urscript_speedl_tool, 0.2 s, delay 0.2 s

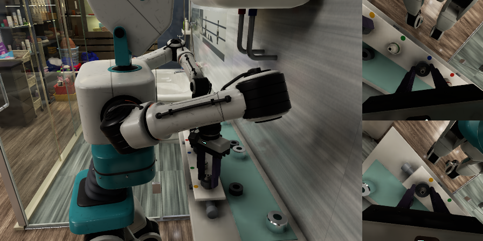R 85 544 722, 1 100 0, -68 0 73, 48. L 70 544 942, 0 100 0, -76 0 65, 49. Base. Camera 614, 0 41 91, 100 1 0

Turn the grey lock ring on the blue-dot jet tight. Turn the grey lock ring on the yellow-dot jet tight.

speedl(in_tool([0.000, 0.000, 0.000, -0.01, 0.00, 0.46]), a=5) # right
rq_move(178) # right
speedl(in_tool([0.000, 0.000, 0.000, -0.01, 0.00, 0.09]), a=5) # left
rq_move(179) # left
set_base([0.000, 0.000, 0.00])
